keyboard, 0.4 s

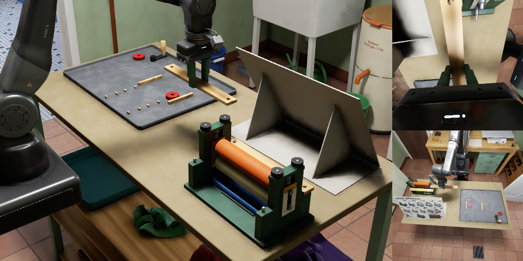R -1 682 1400, 0 100 1, -79 0 -61, 33. Base. Camera 890, -1 51 86, 100 1 0

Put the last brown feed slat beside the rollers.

> d19 r28 s92 x33
